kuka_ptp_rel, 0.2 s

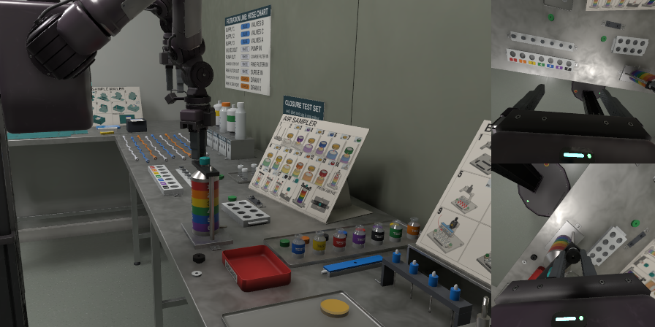R joints 131 14 -131 118 -47 22 -124, 400 -57 211, 0 0 -100, 74 67 0, 27. L joints -22 138 34 113 -72 41 144, 435 272 366, 0 0 -100, 0 -100 0, 110. Torso joints 838. Base. Camera 22 -1150 454, 42 88 -23, 90 -43 1

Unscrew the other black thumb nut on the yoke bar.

R: PTP_REL {A1 1.79, A2 -1.37, A3 -1.91, A4 0.30, A5 2.83, A6 0.72, A7 -22.81}
R: GRIP(36.7)
